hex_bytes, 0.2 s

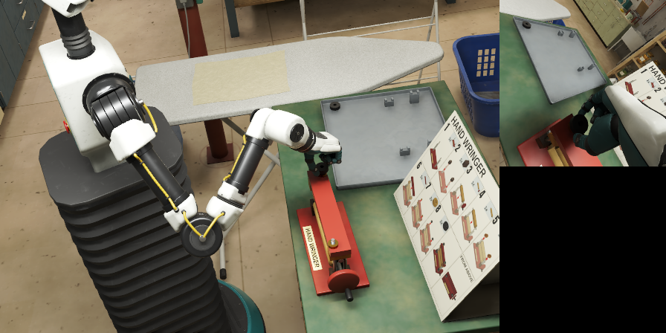R 32 1112 1215, 0 100 0, 80 0 60, 15, tips 11 26 124, 19 69 126, 6 45 74, -10 41 66, -21 40 60. Base. Camera 1291, -9 66 74, 99 14 0

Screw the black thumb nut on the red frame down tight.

800800800800800800C767DE79080F81387180E800800800800800800800800800800800800
